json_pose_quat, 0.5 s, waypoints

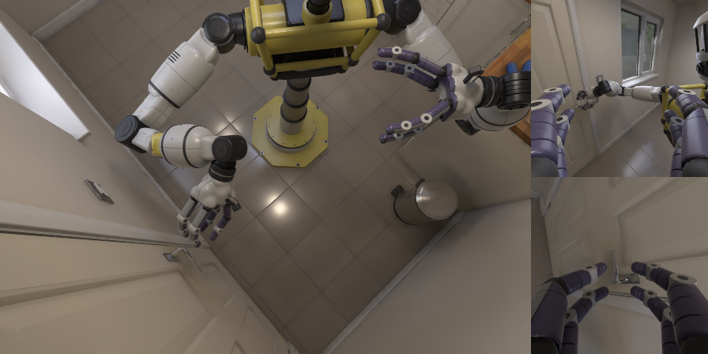R 773 -495 1111, 70 -44 -56, 25 -59 77, 49, tips 29 -37 235, 29 37 234, -29 37 234, -29 -37 234. L 482 112 1436, -12 -99 -7, -99 13 -4, 202, tips 29 117 235, 29 -117 234, -29 -117 234, -29 117 234. Camera 870 -264 2232, -24 2 -97, 12 99 -1
{"right": {"position": [0.773, -0.495, 1.111], "rotation": [0.360, 0.841, 0.275, 0.297], "gripper": 0.049, "thumb": [0.029, -0.037, 0.235], "index": [0.029, 0.037, 0.234], "middle": [-0.029, 0.037, 0.234], "ring": [-0.029, -0.037, 0.234]}, "left": {"position": [0.482, 0.112, 1.436], "rotation": [0.501, 0.472, -0.559, 0.463], "gripper": 0.202, "thumb": [0.029, 0.117, 0.235], "index": [0.029, -0.117, 0.234], "middle": [-0.029, -0.117, 0.234], "ring": [-0.029, 0.117, 0.234]}}

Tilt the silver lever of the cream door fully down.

{"right": {"position": [0.816, -0.495, 1.072], "rotation": [0.444, 0.849, 0.258, 0.122]}, "left": {"rotation": [0.500, 0.473, -0.558, 0.464]}}
